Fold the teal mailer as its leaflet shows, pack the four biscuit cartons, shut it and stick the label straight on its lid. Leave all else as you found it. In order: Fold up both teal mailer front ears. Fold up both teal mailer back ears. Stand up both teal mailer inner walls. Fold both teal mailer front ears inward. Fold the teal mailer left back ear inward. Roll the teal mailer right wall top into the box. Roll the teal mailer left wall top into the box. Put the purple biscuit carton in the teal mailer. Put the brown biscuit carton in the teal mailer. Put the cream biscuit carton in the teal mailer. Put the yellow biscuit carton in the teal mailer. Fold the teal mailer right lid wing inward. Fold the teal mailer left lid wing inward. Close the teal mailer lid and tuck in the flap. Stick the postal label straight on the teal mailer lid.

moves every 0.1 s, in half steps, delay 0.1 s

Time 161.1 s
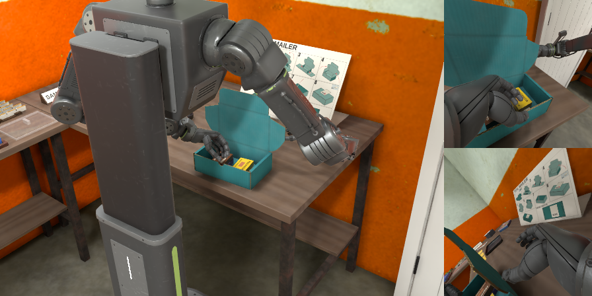C531 R546692585403517519519500598057t512505605i517574605m503574605r489575602l477576591e554650498 L494700564551572452432500427019t513475604i518445605m503443605r490443602l477441592e382652566

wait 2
R498500498
hold
L500504498t500499500r500501500l500501500
L500512496t501492498i500503499m500502499
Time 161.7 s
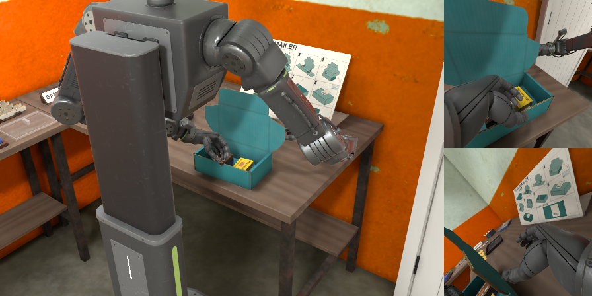C531 R546692585403517519519500598057t512505605i517574605m503574605r489575602l477576591e554650498 L494700564551572453432500427022t512478604i518443605m503443605r490443602l477441592e382652566

L500522496500498500500t500498500i500503500m500503500r500502500l500503500
L498530496t501494499i500503500m500502500r500502500
L498534498t500503501i500499501m500500501l500501500
L498534498t500501500i500500501m501500500r500502500l500502500
